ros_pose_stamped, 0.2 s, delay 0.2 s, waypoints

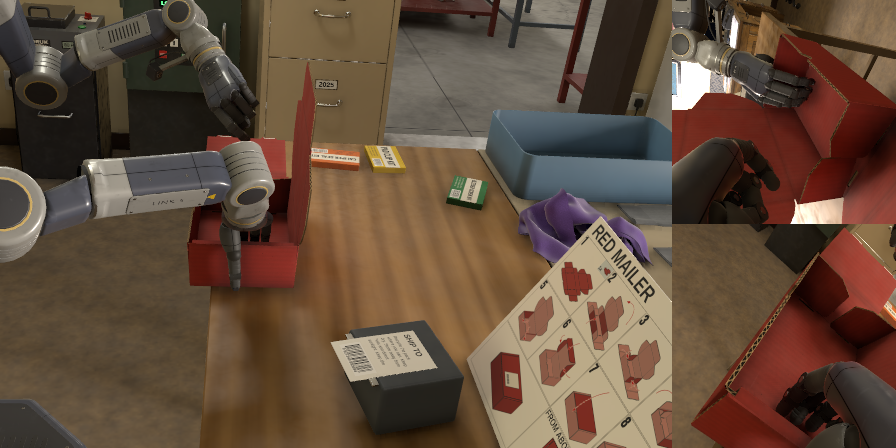R 545 -95 20, 3 -6 -100, 0 100 -6, 56, tips 15 11 124, 21 81 125, 4 83 125, -13 83 122, -28 86 109. L 558 185 134, 63 -1 -78, 0 100 -2, 37, tips 15 -11 113, 15 -83 114, 6 -43 74, -10 -41 65, -22 -40 59. Base. Camera 549 -1104 675, 12 86 -49, 99 -9 9
right_pose: {position: {x: 0.5447, y: -0.0947, z: 0.0200}, orientation: {x: -0.001, y: 0.999, z: -0.032, w: 0.017}}
right_gripper: {position: 0.0557}
right_thumb: {thumb_x: 0.0153, thumb_y: 0.0111, thumb_z: 0.1243}
right_index: {index_x: 0.0212, index_y: 0.0810, index_z: 0.1255}
right_middle: {middle_x: 0.0042, middle_y: 0.0825, middle_z: 0.1255}
right_ring: {ring_x: -0.0126, ring_y: 0.0832, ring_z: 0.1216}
right_little: {little_x: -0.0277, little_y: 0.0856, little_z: 0.1095}
left_pose: {position: {x: 0.5576, y: 0.1853, z: 0.1340}, orientation: {x: -0.005, y: 0.942, z: -0.009, w: 0.335}}
left_gripper: {position: 0.0373}
left_thumb: {thumb_x: 0.0152, thumb_y: -0.0108, thumb_z: 0.1129}
left_index: {index_x: 0.0152, index_y: -0.0828, index_z: 0.1140}
left_middle: {middle_x: 0.0058, middle_y: -0.0434, middle_z: 0.0739}
left_ring: {ring_x: -0.0098, ring_y: -0.0411, ring_z: 0.0649}
left_little: {little_x: -0.0216, little_y: -0.0396, little_z: 0.0589}
base: {forward: 0.0000, left: 0.0000, turn_left: 0.000}

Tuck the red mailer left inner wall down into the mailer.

right_pose: {position: {x: 0.5450, y: -0.0908, z: 0.0114}, orientation: {x: -0.001, y: 0.999, z: -0.035, w: 0.017}}
right_gripper: {position: 0.0565}
right_thumb: {thumb_x: 0.0149, thumb_y: 0.0114, thumb_z: 0.1250}
right_index: {index_x: 0.0212, index_y: 0.0838, index_z: 0.1253}
right_middle: {middle_x: 0.0043, middle_y: 0.0824, middle_z: 0.1255}
right_ring: {ring_x: -0.0126, ring_y: 0.0836, ring_z: 0.1220}
right_little: {little_x: -0.0276, little_y: 0.0855, little_z: 0.1095}
left_pose: {position: {x: 0.5319, y: 0.2739, z: 0.1429}, orientation: {x: -0.011, y: 0.980, z: -0.042, w: 0.195}}
left_gripper: {position: 0.0370}
left_thumb: {thumb_x: 0.0151, thumb_y: -0.0108, thumb_z: 0.1129}
left_index: {index_x: 0.0150, index_y: -0.0827, index_z: 0.1137}
left_middle: {middle_x: 0.0058, middle_y: -0.0434, middle_z: 0.0740}
left_ring: {ring_x: -0.0098, ring_y: -0.0401, ring_z: 0.0655}
left_little: {little_x: -0.0206, little_y: -0.0386, little_z: 0.0599}
base: {forward: -0.0001, left: 0.0000, turn_left: 0.000}
